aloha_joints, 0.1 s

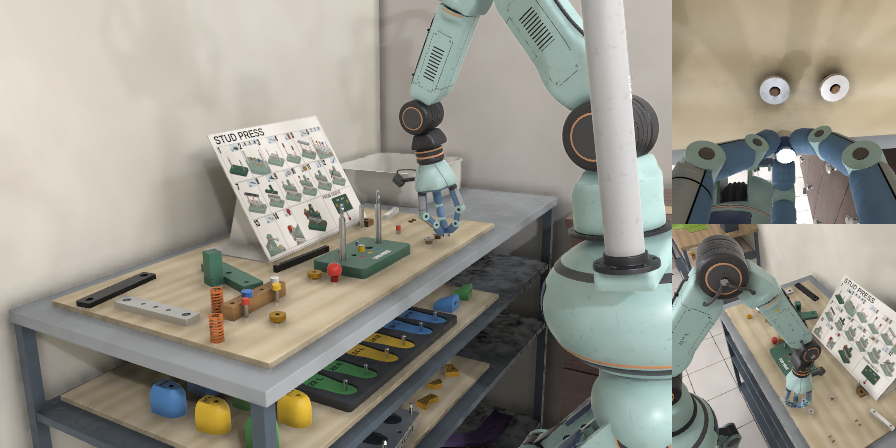R joints 15 23 122 -11 35 115, 326 -132 54, -18 -10 -98, -49 -85 18, 11, tips 0 -12 147, 12 7 147, -13 7 146. Torso joints 249. Base. Camera -271 1203 441, 53 -81 -25, -84 -55 -3
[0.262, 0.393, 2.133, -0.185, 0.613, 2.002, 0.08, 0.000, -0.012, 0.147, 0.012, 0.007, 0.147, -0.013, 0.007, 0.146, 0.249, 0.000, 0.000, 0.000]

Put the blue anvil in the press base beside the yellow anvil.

[0.213, 0.338, 2.135, -0.174, 0.666, 2.037, 0.00, 0.000, 0.000, 0.140, -0.004, -0.002, 0.136, 0.003, -0.001, 0.137, 0.249, 0.000, 0.000, 0.000]
